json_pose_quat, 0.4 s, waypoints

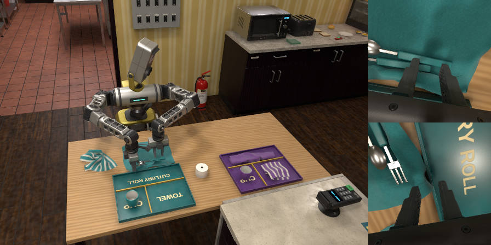R 557 -115 52, 0 0 -100, 100 0 0, 28. L 482 42 42, 0 0 -100, 0 100 0, 31. Base. Camera 1707 -229 1178, -77 26 -58, 29 95 4
{"right": {"position": [0.557, -0.115, 0.052], "rotation": [0.001, -0.707, -0.707, -0.001], "gripper": 0.028}, "left": {"position": [0.482, 0.042, 0.042], "rotation": [0.001, -0.001, -1.000, -0.002], "gripper": 0.031}, "base": [0.000, 0.000, 0.000]}

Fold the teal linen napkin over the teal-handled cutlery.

{"right": {"position": [0.556, -0.116, 0.044]}, "left": {"position": [0.520, 0.079, 0.038], "gripper": 0.026}}
